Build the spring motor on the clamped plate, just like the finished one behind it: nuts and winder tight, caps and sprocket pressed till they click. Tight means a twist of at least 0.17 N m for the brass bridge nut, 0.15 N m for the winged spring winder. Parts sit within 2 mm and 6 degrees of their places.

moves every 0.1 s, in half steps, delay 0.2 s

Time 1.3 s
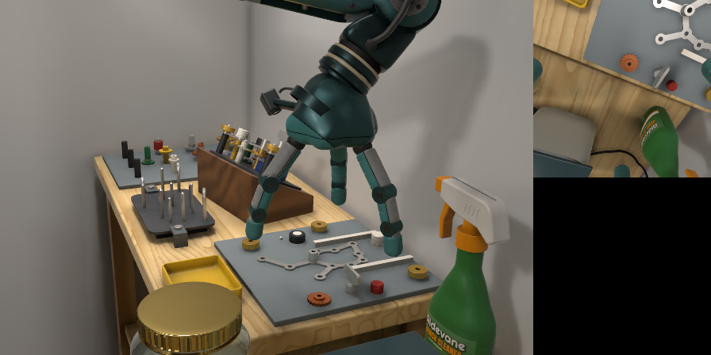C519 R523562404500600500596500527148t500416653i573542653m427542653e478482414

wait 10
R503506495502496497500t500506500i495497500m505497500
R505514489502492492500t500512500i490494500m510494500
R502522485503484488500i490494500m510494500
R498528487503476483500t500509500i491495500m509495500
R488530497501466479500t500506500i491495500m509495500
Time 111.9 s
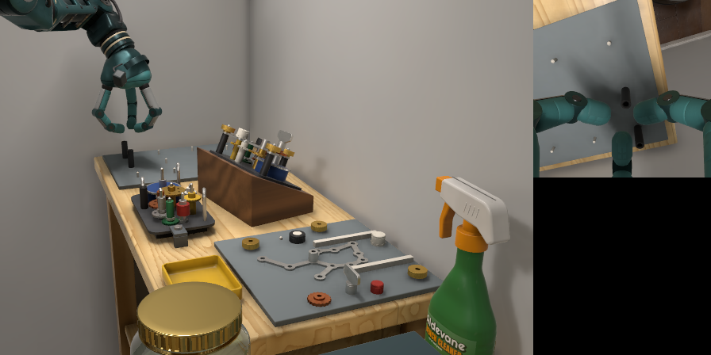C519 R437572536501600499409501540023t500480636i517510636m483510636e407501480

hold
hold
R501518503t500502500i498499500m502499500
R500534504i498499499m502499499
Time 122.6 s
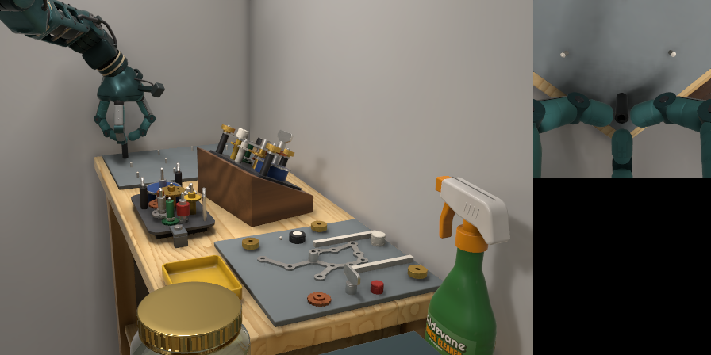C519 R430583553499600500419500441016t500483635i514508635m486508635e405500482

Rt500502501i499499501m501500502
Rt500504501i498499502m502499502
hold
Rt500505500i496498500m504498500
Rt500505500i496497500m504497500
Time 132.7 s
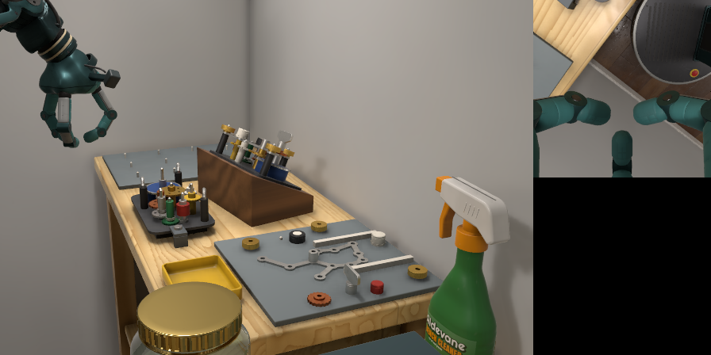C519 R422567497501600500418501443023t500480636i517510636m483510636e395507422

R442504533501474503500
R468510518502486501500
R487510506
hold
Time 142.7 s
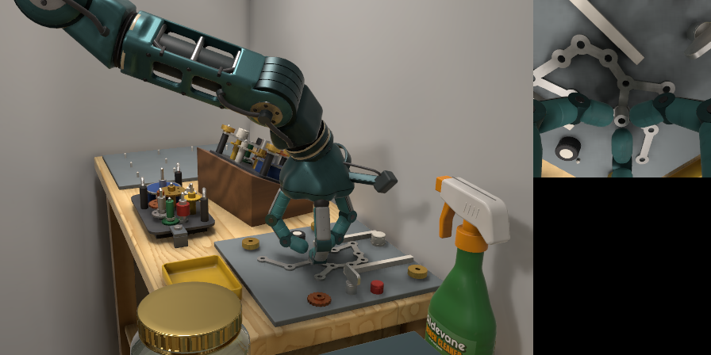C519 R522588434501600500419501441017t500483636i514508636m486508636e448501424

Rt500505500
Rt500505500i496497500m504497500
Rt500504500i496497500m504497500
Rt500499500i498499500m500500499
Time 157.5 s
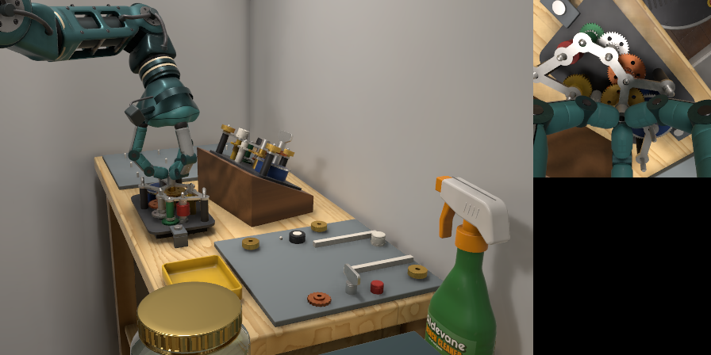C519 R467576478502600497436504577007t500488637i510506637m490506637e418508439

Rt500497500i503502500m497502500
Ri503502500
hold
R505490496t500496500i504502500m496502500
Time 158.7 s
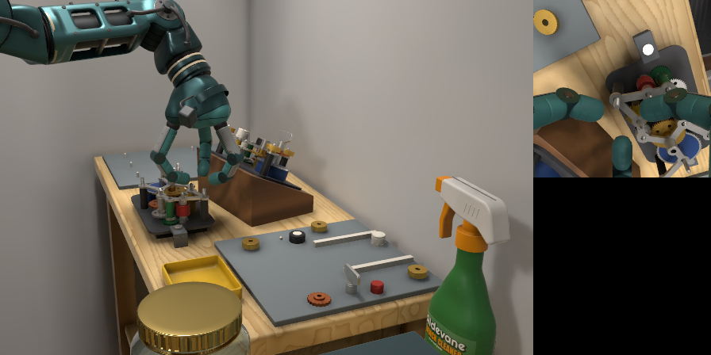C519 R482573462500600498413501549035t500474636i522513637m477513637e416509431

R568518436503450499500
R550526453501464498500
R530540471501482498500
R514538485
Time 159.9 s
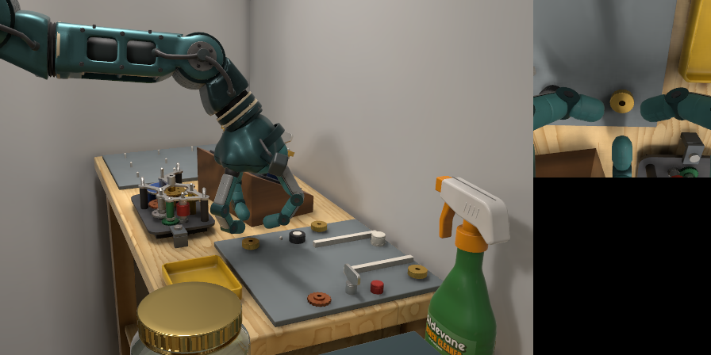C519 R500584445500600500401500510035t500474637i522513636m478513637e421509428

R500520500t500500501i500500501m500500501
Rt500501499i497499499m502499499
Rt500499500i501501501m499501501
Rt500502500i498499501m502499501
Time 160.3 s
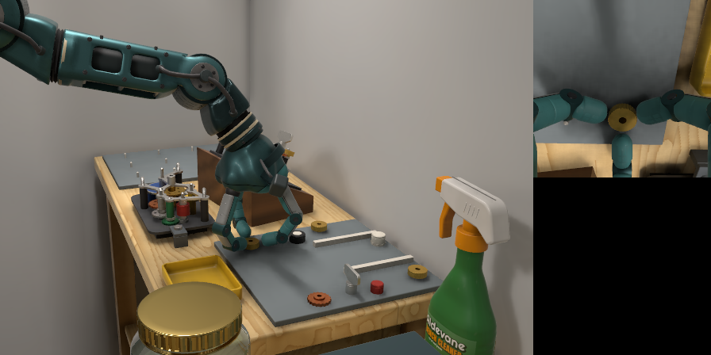C519 R500589445500600500401500510029t500477636i520511636m480511636e423509429

Rt500504501i497498501m503498501
Rm504498500
Rt500504500i496497500m505497500
Rt500504500i496497500m504497500
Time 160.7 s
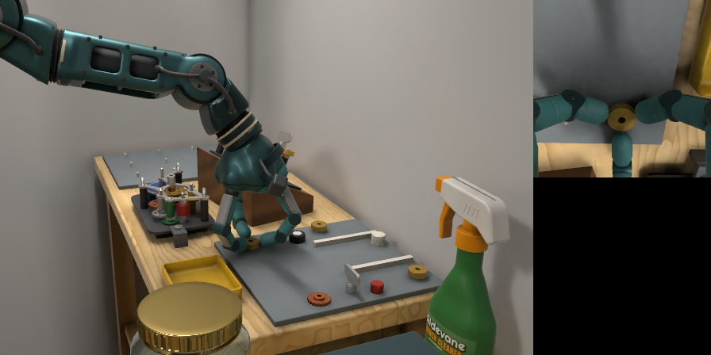C519 R500589445500600500401500510025t500479636i518510637m482510637e423509429

Rt500504500i496497500m504498500
Rt500500499i498499498m502499498
Rt500502497i495497496m505497496
hold
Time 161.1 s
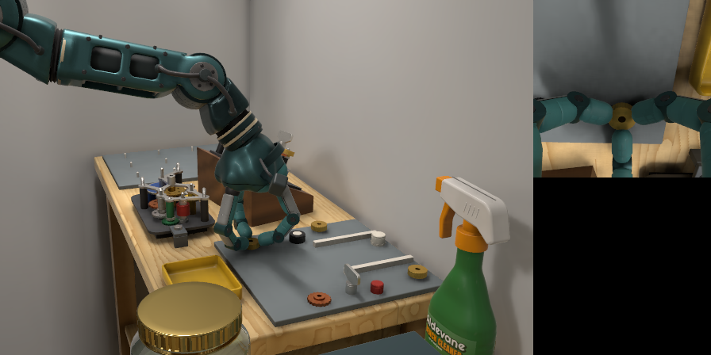C519 R500589445500600500401500510019t500482637i516509638m485509638e423509429

Ri496498497
R500502500
Ri495497497
Rt500503498i494497496m506497496
R500500500t500504498i493496496m507496496
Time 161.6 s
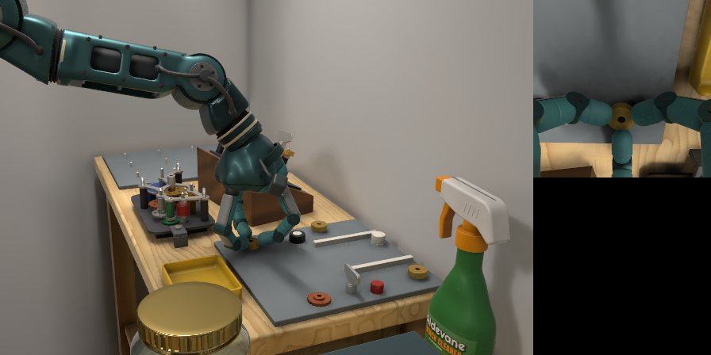C519 R500589445500600500401500510019t500481636i515509636m485509636e423509429

R493488500i493496495m507496495
R483476501498494499500t500505498i492495495m508495495
R452470501498482499500t500505497i492495494m509495494
R423472502500472500500t500503498i494497496m506496496
R404474504500466500500i494496496
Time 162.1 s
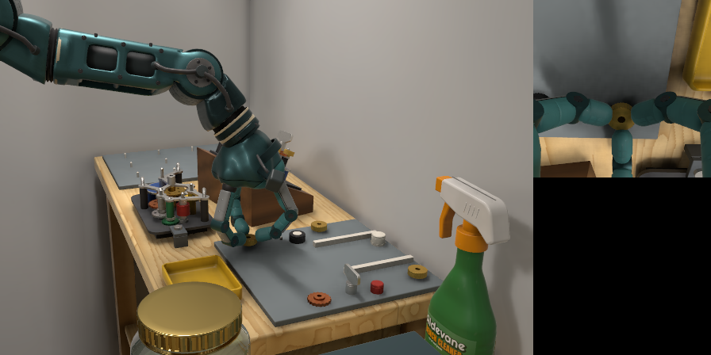C519 R498587445500600500400500509019t500482636i515509636m485509636e420509428

R406474508500464500500t500504497i493496495m507496495
R411476515502464501500t500505497i492495494m508495494
R419476528502466501500
R431476544500466500500
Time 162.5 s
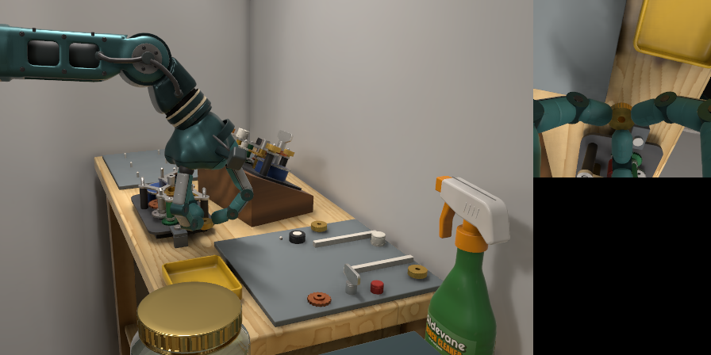C519 R481581446501600499401501487019t500482636i515509636m485509636e402510423

R439476557500466500500
R450476570501464503500
R456476579501464503500
R463474587502466501500
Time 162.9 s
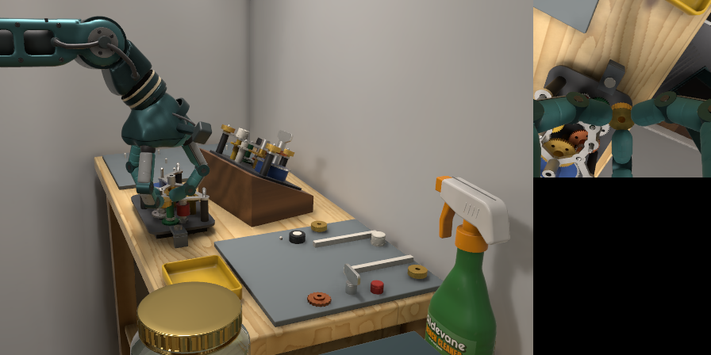C519 R466576454501600499407501463019t500482636i515509636m485509636e392508415

R466478585502468501500
R475488564502476501500
R486500538501486503500
R495504516t500504498i493496496m507495495
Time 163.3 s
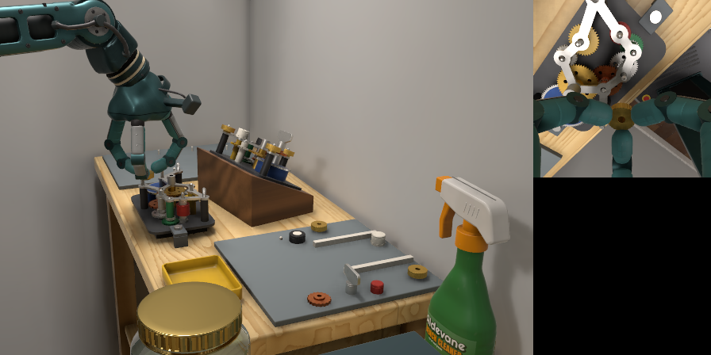C519 R458571471501600500419501441019t500482636i515509636m485509636e398508413

Rt500503498i494496496m506496496
hold
R500500500
hold
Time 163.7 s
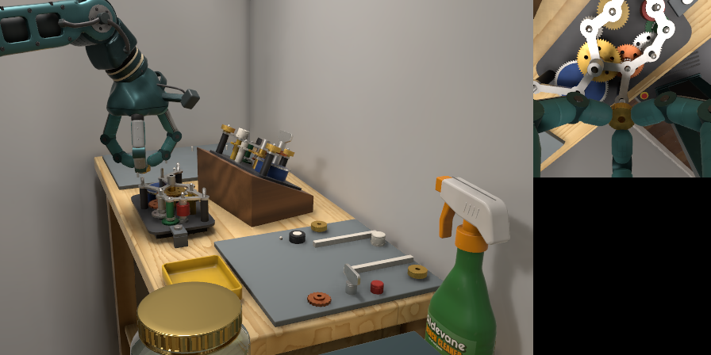C519 R456571476500600500423500436019t500482636i515509636m485509636e400509414

hold
R500504500
R498508499501500498500
R498508499
R497508501
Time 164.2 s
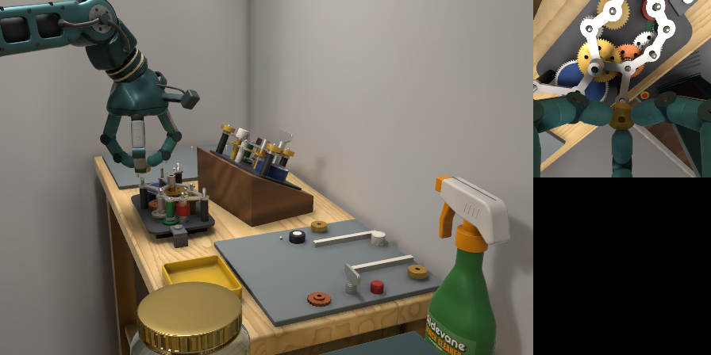C519 R456572476500600500423500436019t500482636i515509636m485509636e400509414

R499510502
R500510500
R500510500
R500508500
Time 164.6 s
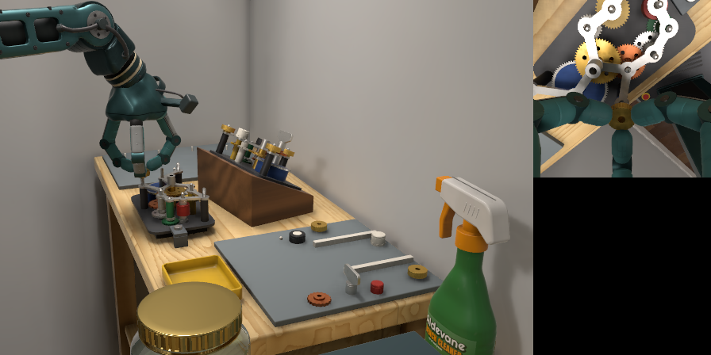C519 R455574476501600500423501436019t500482636i515509636m485509636e400509413

R500508500500498500500
R500508500
R500506500
hold
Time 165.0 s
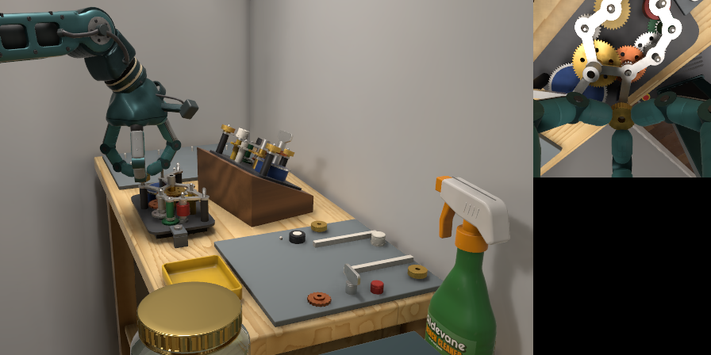C519 R455576476501600500423501436019t500482636i515509636m485509636e400509414

Rt500504498i493495495m507495495
Rm508495495
Rt500505497i492495494m509494494
R502502501i492495494m509494494
R502502501500506500500i492495494m509494494
R500502500500534500500m509494494
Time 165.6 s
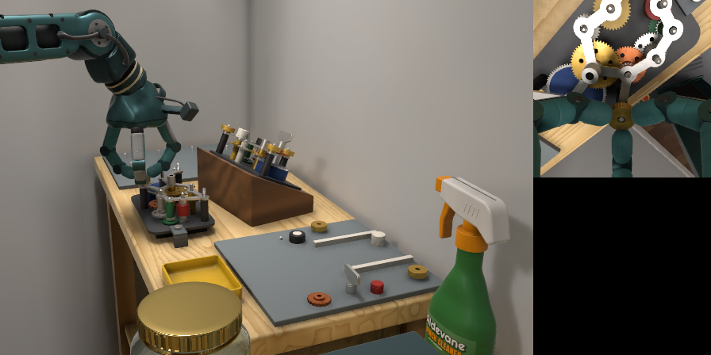C519 R455576476501600500424501435019t500481636i515509636m485509636e400509414

R500502500499564502500
R502502501500584500500
R502502501500600500500
R502502501500612500500
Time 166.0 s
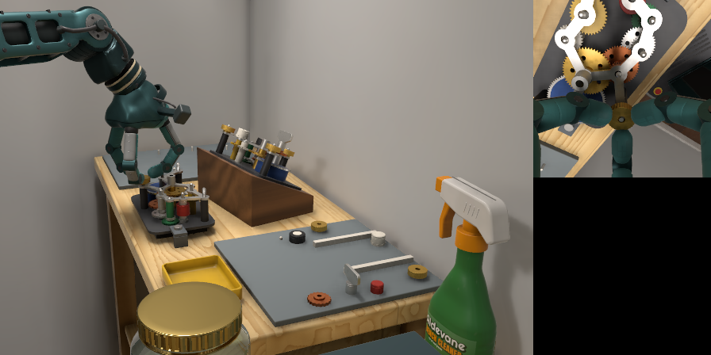C519 R455576476500600500408500461019t500481636i515509636m485509636e402509414

R502502501500618500500
R502502501498618499500
R502502501498618499500
R503502499499606502500t500503499i494496497m506496496
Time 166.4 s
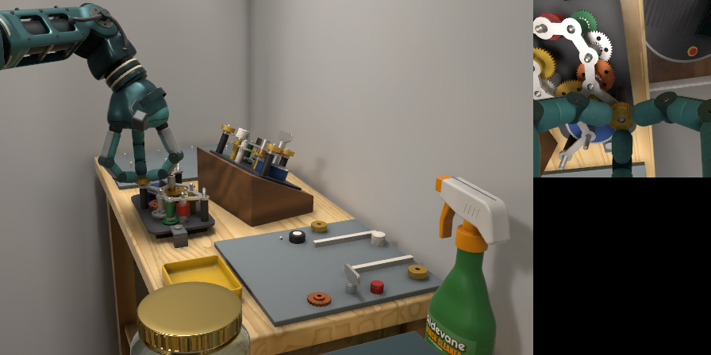C519 R455576476500600501407500536019t500481636i515509636m485509636e408510422

R501498498499564502500t500501499i499499499m501499499
R501498498499510502500t500499500i501500500m499500500
R501498498500448500500t500498500i501501500m498501500
R501498498500404500500t500497500i502501500
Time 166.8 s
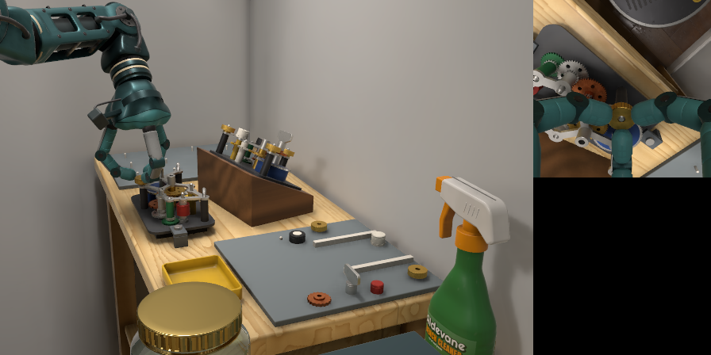C519 R455576476501600500443500582019t500481636i515509636m485509636e413509433

R499498497500386500500t500498500m498501500
R498500499500384500500m498501500
R498500499500382500500i501501500
R500500500500386500500
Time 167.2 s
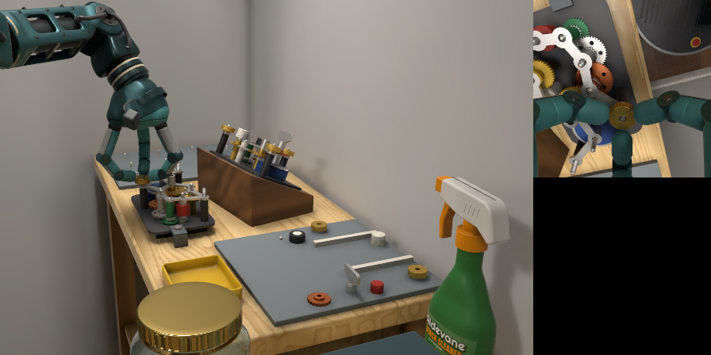C519 R456576476500600500405500530024t500479636i517510636m483510636e409510425

R500500500501398498500t500500501
R500500500501410498500
R500500500501432498500t500505500i496498500m504498500
R503502499501464498500t500505500
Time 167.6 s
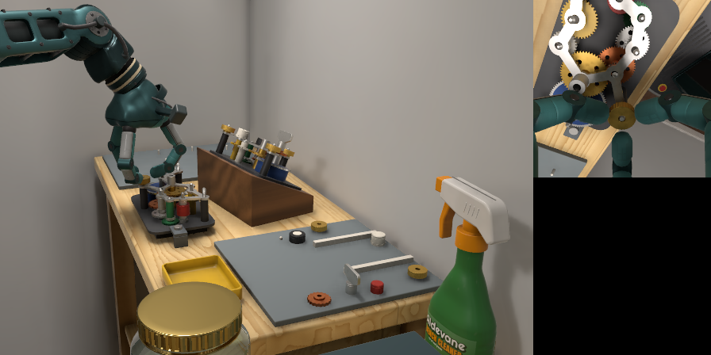C519 R455576476500600500410500456025t500479636i518510636m482510636e403509415

R503504499500502500500t500505500i496498500m504498500
R498504499499544502500t500501500m504498500
R498504499499572502500t500501499i497498498m503498498
R500506500500592500500t500503497i494496496m506497496
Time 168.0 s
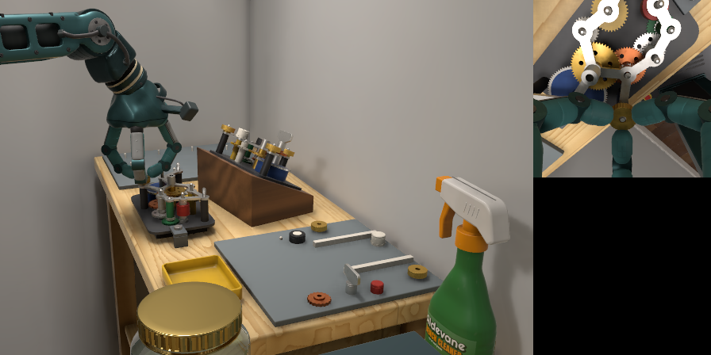C519 R456576476501600500419501441019t500483637i516509637m484509637e400509414

R501504498500608500500t500506495i491495493m508495493
R501504498500618500500t500506496m508495494
R500504500498620499500i491495494
R500502500498620499500
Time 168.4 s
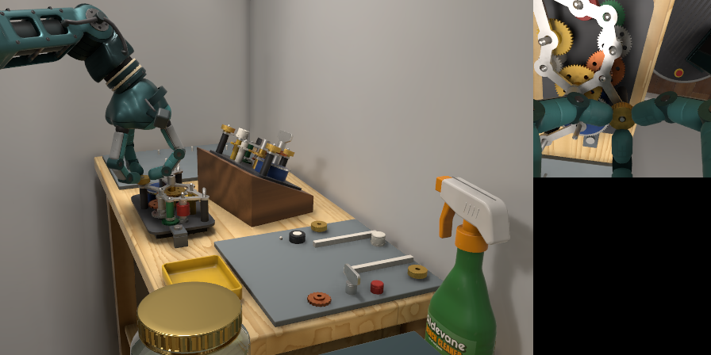C519 R455576476500600501400500504019t500482636i516509636m485509636e405509418

R500502500498618499500t500506497
R500500500498590499500t500503499i496497498m504498498
R500498500498546499500t500499500i499500500m501500500
R500498500500484500500i501501500m499501500
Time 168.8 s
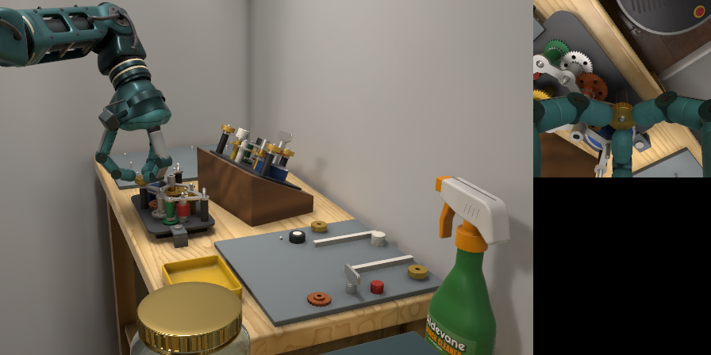C519 R456576476500600501434500576019t500482636i516509636m485509636e412510430

R500498500500428500500t500498500i502501500m498501500
R499498497500394500500t500498500i502501500m497502500
R499498497498384499500
R501500498500384500500m498501500
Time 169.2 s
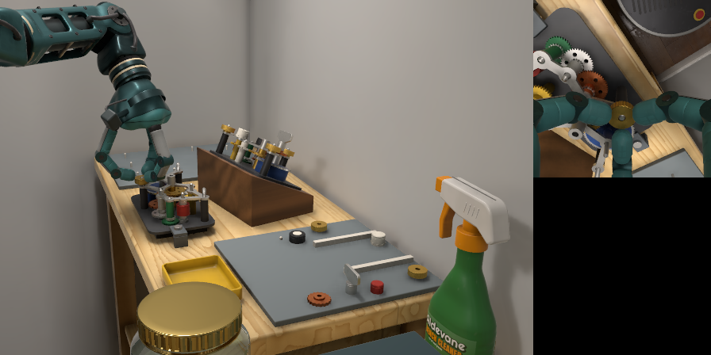C519 R455576476500600500420500559021t500481636i517510636m484509636e412510430

R500500500500384500500t500499500
R500500500501390498500
R500500500501402498500i501500500
R501500498501416498500t500502500i499499500m501499500
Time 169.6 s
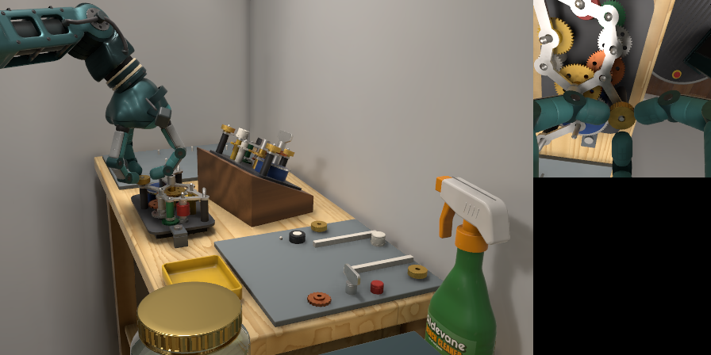C519 R455576476500600499402499481025t500479636i518510636m482510636e405509418

R503502499501444498500t500505500i496498500m504498500
R503504499
R500504500500520500500t500504500i496497500m504498500
R498504499499558502500t500499500i499499499m501499499
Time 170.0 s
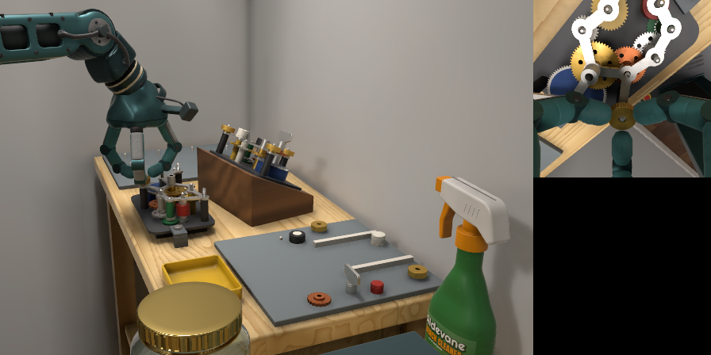C519 R455576476501600500423501436021t500482636i516509637m484509636e400509414

R498504499499582502500t500502498i496497497m504498497
R500504500500600500500m504497497
R500504500501612498500
R500502500501618498500
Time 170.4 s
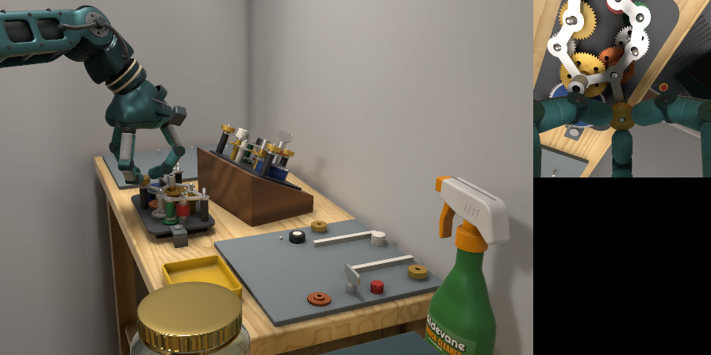C519 R455576476500600500404500472019t500482636i516509636m485509636e403509415

R500502500500620500500
R500502500497622501500
R500502500497614501500t500502499i497498498m503498498
R500500500498574499500t500501500i499499500m501499500
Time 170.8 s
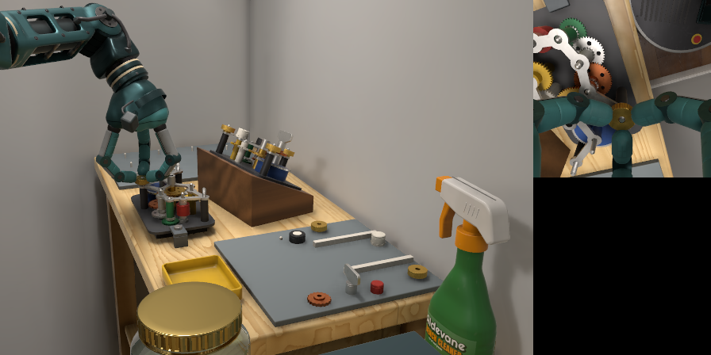C519 R455576476500600501414499551019t500482636i516509636m485509636e409510424

R500498500498522499500t500499500i501500500m499500500
R500498500498460499500i501501500m499501500
R501498498498412499500t500498500i502501500m498501500
R501498498500388500500t500498500i502501500m497502500
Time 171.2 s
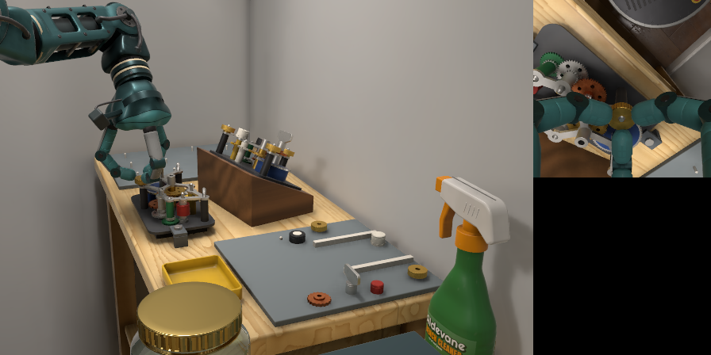C519 R455576476500600501439500579020t500481636i516509636m485509636e413509432

R501498498500384500500
R499500497500384500500
R498500499501386498500
R500500500501396498500
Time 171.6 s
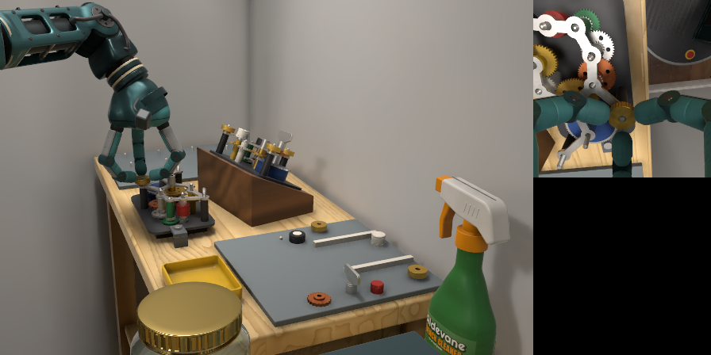C519 R455576476500600500401500514025t500479636i518510636m482510636e408510422

R500500500501408498500
R503500499501424498500t500504500i497498500m503498500
R503502499501456498500t500505500i496498500m504498500
R503504499500494500500i496498500
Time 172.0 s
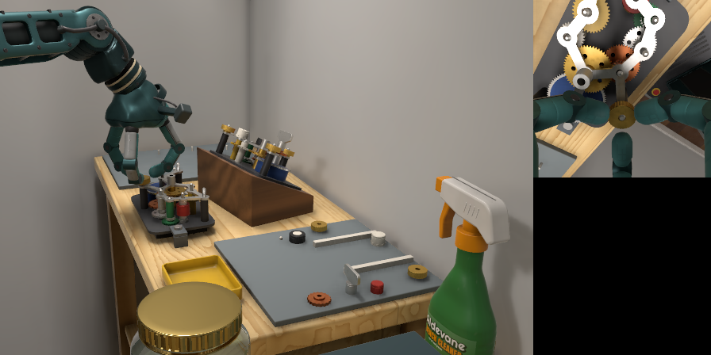C519 R455576476500600500416500446025t500479636i518510636m482511636e402509414

R498504499499538502500t500504500i498499500m504498500
R498504499499568502500t500499500i499499500m501500500
R498504499500588500500t500502498i496498497m504498497
R498504499500604500500t500504497i492496495m507496495
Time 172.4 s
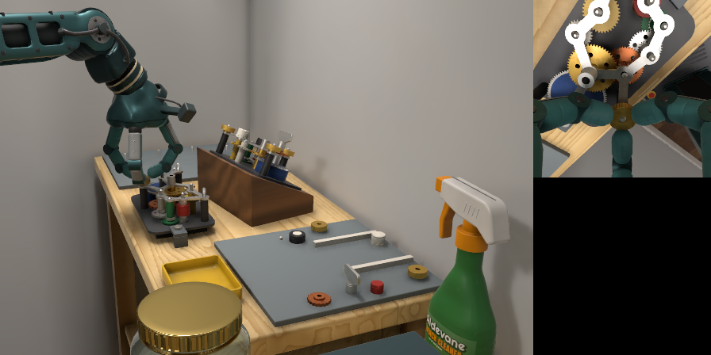C519 R456576476500600500414500450019t500483637i516509637m485509637e401509414

R500504500500616500500t500503498i496497497m504498497
R500502500500620500500
R500502500498620499500
R500502500498620499500
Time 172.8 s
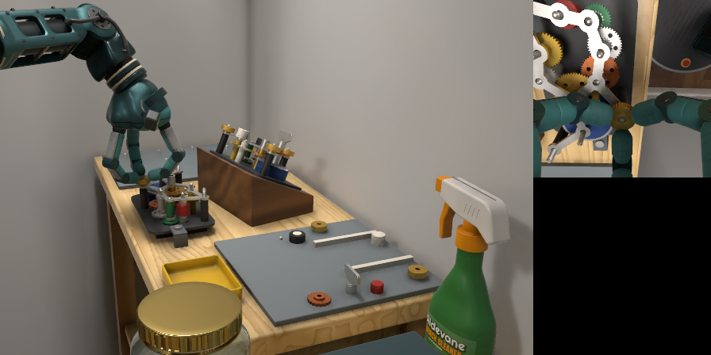C519 R455576476500600501402499520019t500482636i516509636m485509636e406510420

R500502500498600499500
R500502500498556499500
hold
hold
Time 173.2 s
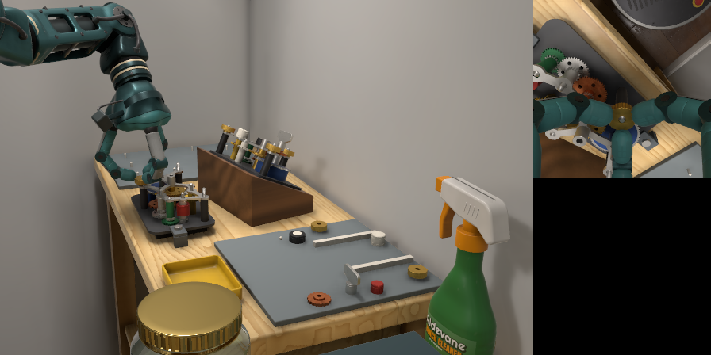C519 R455576476501600501441499580019t500482636i516509636m485509636e413510431

R500500500i497498498m503498498
R500498500498494499500t500501499i499499499m501499499
R500498500498456499500t500499500i501500500m499500500
R500498500500412500500i501501500m499501500
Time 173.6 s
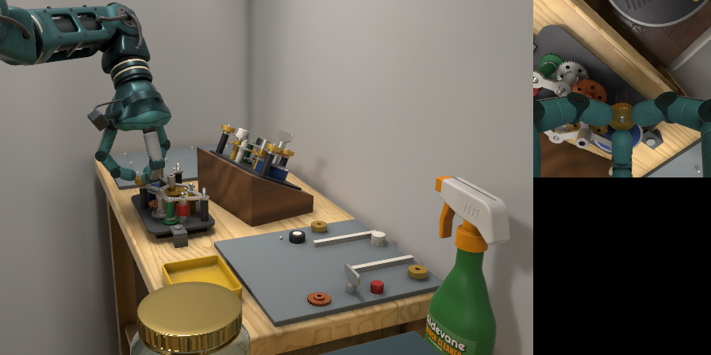C519 R455576476500600501443500582019t500482636i516509636m485509636e413509433

R500498500500388500500t500498500i502501500m498501500
R499498497500384500500t500498500m498501500
R499500497500382500500m498501500
R501500498501386498500
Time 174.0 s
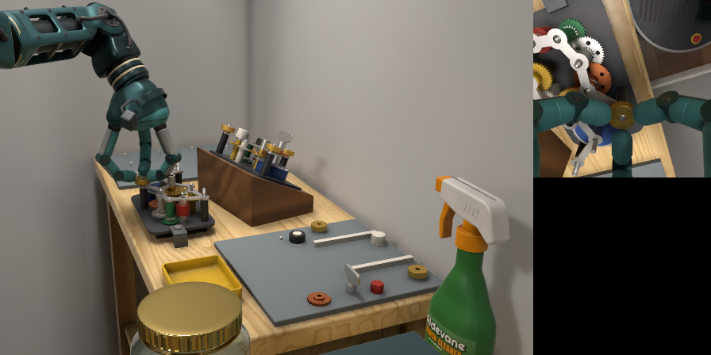C519 R455576476500600500406500534022t500481636i517510636m484509636e409510425

R500500500501396498500
R500500500501408498500i501500500
R503500499501426498500t500504501i497498501m503498501
R503502499501456498500t500505501
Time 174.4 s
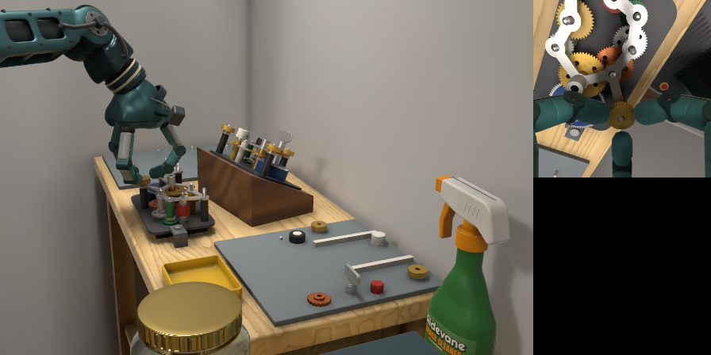C519 R455576476500600500409500458024t500479636i518510636m482510636e403509415

R503504499500494500500i496498500m504498500
R498504499499536502500t500504500m505497500
R498504499499568502500t500501499i497498498m503498498
R498506499500590500500t500503497i495497496m505497496
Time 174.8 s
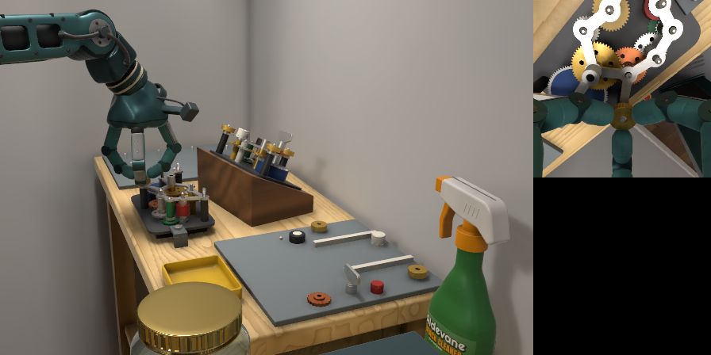C519 R456576476500600500420500440019t500483637i516509637m484509637e400509414

R501506498500606500500
R500504500500616500500i495497497
R500504500498620499500
R500502500498620499500
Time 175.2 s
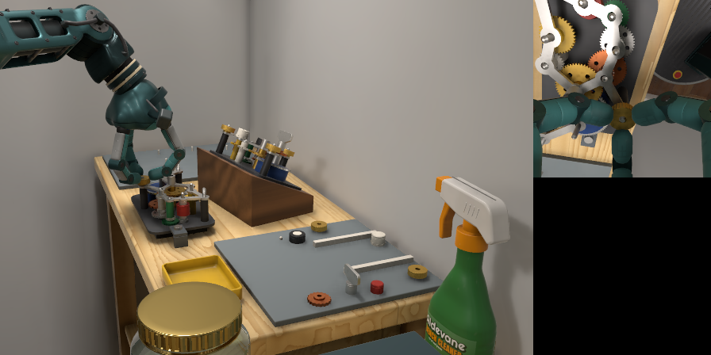C519 R455576476500600501400500499019t500483636i516509636m485509636e405509417

R500502500498620499500
R500502500498598499500t500502499i497498499m502499499
R500498500498556499500t500501500i499500500m501500500
R500498500498498499500t500499500i501500500m499500500
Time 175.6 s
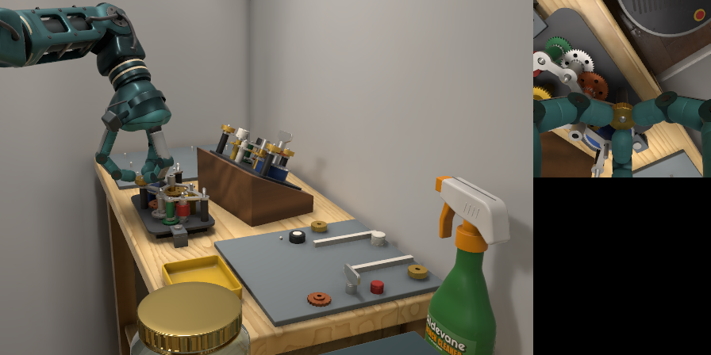C519 R456576476500600501432499573019t500482636i516509636m485509636e411510429

R500498500498440499500t500498500i502501500m498501500
R500498500500400500500t500497500i503502500m497502500
R499500497500384500500i502501500
R499500497498382499500m498501500
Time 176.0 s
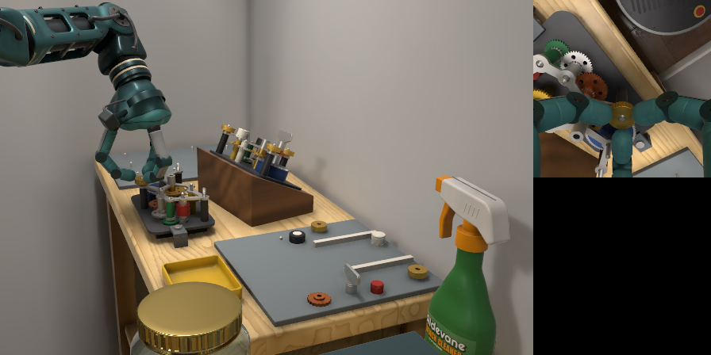C519 R455576476500600500422500563021t500481636i517510636m484509636e412510430

R501500498498384499500
R500500500501390498500
R500500500503402499500
R501500498501412498500t500501500
